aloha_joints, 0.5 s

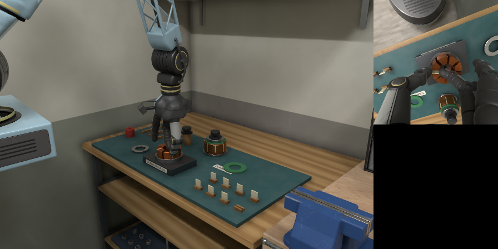R joints 18 33 18 129 -19 20 -57, 555 -12 89, 1 6 -100, 33 94 6, 15, tips 0 -21 175, 30 96 176, 0 18 178, -30 106 172. Torso joints 587. Camera -25 -826 497, 59 74 -32, 78 -63 -3
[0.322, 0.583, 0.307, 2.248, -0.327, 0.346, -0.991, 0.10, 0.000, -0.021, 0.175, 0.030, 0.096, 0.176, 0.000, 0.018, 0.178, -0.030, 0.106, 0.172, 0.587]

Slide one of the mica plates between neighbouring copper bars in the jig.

[0.318, 0.590, 0.301, 2.247, -0.331, 0.339, -0.988, 0.00, 0.000, -0.017, 0.174, 0.030, 0.096, 0.176, 0.000, 0.010, 0.175, -0.030, 0.109, 0.170, 0.587]
